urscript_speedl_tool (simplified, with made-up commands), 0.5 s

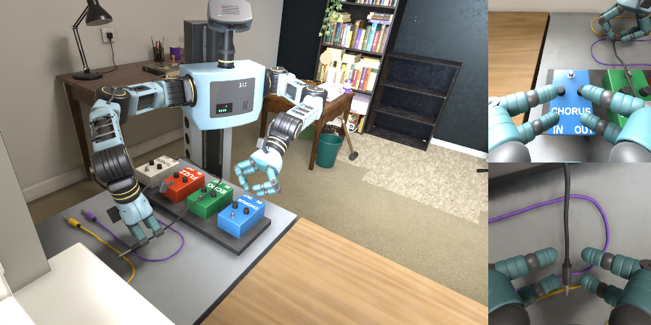R -201 555 562, 22 98 5, 62 -10 -78, 24, tips 19 -20 109, 19 20 109, -19 20 109, -19 -20 109. L 39 475 657, -47 60 -65, -81 0 59, 23, tips 19 20 109, 19 -20 109, -19 -20 109, -19 20 109. Base. Camera 1324, 3 50 86, 100 -6 0

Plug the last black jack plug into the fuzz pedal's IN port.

right: speedl(in_tool([-0.005, -0.003, 0.030, 0.00, 0.00, 0.00]), a=5)
right: rq_move(236)
right: set_thumb([0.000, 0.018, 0.000])
right: set_index([0.000, -0.016, 0.000])
right: set_middle([0.000, -0.016, 0.000])
right: set_ring([0.000, 0.017, -0.001])
left: speedl(in_tool([0.000, 0.000, 0.000, 0.00, 0.00, 0.00]), a=5)
left: rq_move(202)
left: set_thumb([0.000, 0.000, 0.000])
left: set_index([0.000, 0.000, 0.000])
left: set_middle([0.000, 0.000, 0.000])
left: set_ring([0.000, 0.000, 0.000])
set_base([0.000, 0.000, 0.000])
